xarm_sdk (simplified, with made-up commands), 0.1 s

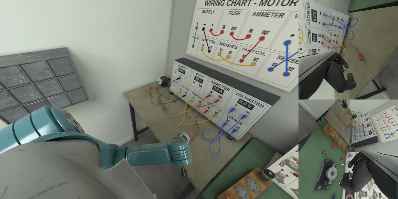R 376 -371 163, 30 -26 -92, 66 75 0, 11, tips 18 28 106, 17 66 108, 6 43 74. L 405 192 86, 7 53 -85, -99 13 1, 10, tips 18 -29 106, 18 -65 107, 6 -43 74. Base. Head 46 40. Camera 97 60 633, 53 55 -65, 72 -70 0
right.set_servo_cartesian([375.7, -371.4, 162.6, 179.8, 23.1, 138.9])
right.set_gripper_position(99)
right.move_thumb(17.9, 28.2, 106.4)
right.move_index(17.4, 65.7, 107.8)
right.move_middle(6.4, 43.0, 73.6)
left.set_servo_cartesian([405.0, 191.7, 85.9, 179.6, 32.2, -97.9])
left.set_gripper_position(92)
left.move_thumb(17.7, -28.9, 105.9)
left.move_index(17.6, -65.4, 107.3)
left.move_middle(6.4, -43.3, 74.0)
base.move(0.0, 0.0, 0.0)
head.move(45.7, 40.2)

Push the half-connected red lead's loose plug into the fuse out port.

right.set_servo_cartesian([375.9, -371.1, 162.6, 179.8, 23.1, 138.9])
right.set_gripper_position(100)
right.move_thumb(18.4, 28.3, 106.7)
right.move_index(17.4, 65.7, 107.1)
right.move_middle(6.3, 43.3, 73.5)
left.set_servo_cartesian([407.6, 191.7, 84.9, 179.6, 32.2, -95.9])
left.set_gripper_position(90)
left.move_thumb(17.6, -29.1, 105.9)
left.move_index(17.6, -65.3, 107.2)
left.move_middle(6.4, -43.4, 73.9)
base.move(0.0, -0.2, 0.0)
